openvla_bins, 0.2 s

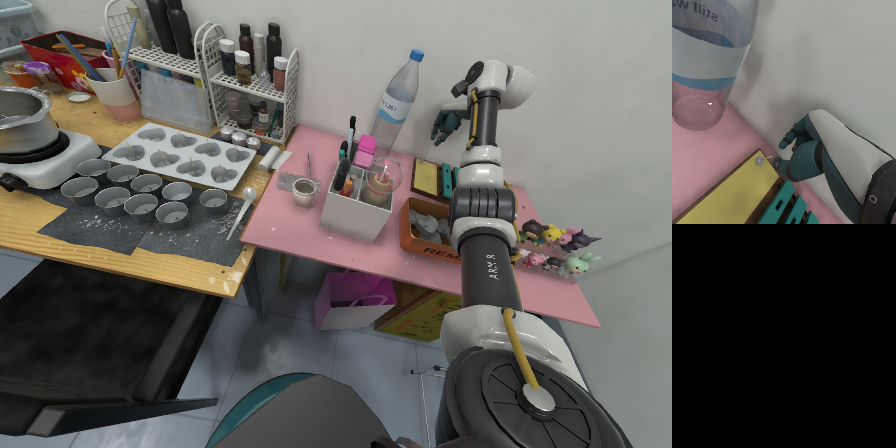R 313 -267 702, -21 59 77, -11 -80 59, 6, tips 15 32 125, 15 62 126, 6 43 74, -9 40 66, -21 39 59. Base. Head -38 36. Camera 429, 21 -59 -78

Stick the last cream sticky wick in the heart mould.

128 129 130 128 128 128 16 128 128 128 128 128 128 128 128 128 128 128 128 128 128 128 128 128 128 128 128
